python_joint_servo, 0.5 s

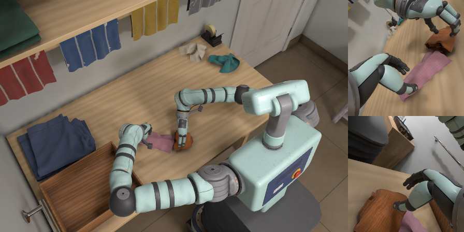R joints 74 12 -53 80 128 -98 -32, 382 131 873, -10 10 -99, -70 70 15, 45, tips 13 11 105, 18 68 105, 3 68 105. L joints 70 92 -66 116 119 -49 -9, 474 266 912, 0 0 -100, -56 83 0, 37, tips 13 -14 104, 18 -64 105, 3 -64 105. Torso joints 194. Base. Camera -114 575 2052, 44 -35 -83, -60 -80 2
right.servo_j([1.295, 0.207, -0.917, 1.390, 2.242, -1.714, -0.560])
right.gripper.move(0.045)
right.move_thumb(0.013, 0.011, 0.105)
right.move_index(0.018, 0.068, 0.105)
right.move_middle(0.003, 0.068, 0.105)
left.servo_j([1.225, 1.605, -1.155, 2.024, 2.084, -0.847, -0.162])
left.gripper.move(0.037)
left.move_thumb(0.013, -0.014, 0.104)
left.move_index(0.018, -0.064, 0.105)
left.move_middle(0.003, -0.064, 0.105)
torso.move(0.194)
base.move(0.000, 0.000, 0.000)

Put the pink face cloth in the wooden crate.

right.servo_j([1.319, 0.355, -0.856, 1.496, 2.178, -1.612, -0.373])
right.move_thumb(0.013, 0.011, 0.104)
left.move_index(0.017, -0.064, 0.105)
